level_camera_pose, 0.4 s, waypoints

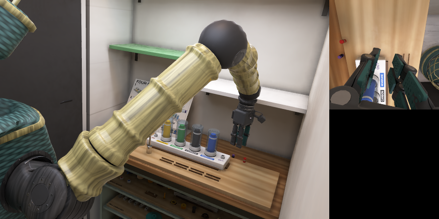R 366 476 1036, 0 100 1, -73 1 -69, 27. Base. Camera 1479, 3 33 94, 100 -9 0
R591619509500600501427501431027 B500500500

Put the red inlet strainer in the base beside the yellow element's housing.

R595628510516599506452513413027
